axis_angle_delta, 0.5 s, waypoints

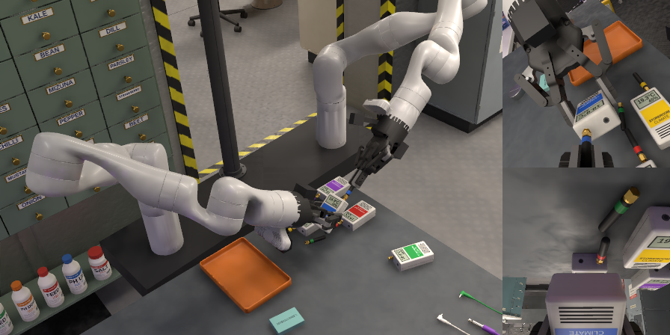R 487 -139 97, 0 82 -58, -100 0 0, 44. L 499 -42 145, 1 -82 -57, -83 31 -46, 8. Camera 1182 -837 971, -65 47 -60, 65 76 -10

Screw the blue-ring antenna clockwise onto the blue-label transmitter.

right position: 0.0 0.0 -0.1; rotation: -0.93 0.27 -0.23 0.9; gripper: 3.4
left position: 0.1 0.0 0.0; rotation: 0.01 -0.82 -0.57 40.7; gripper: 0.0
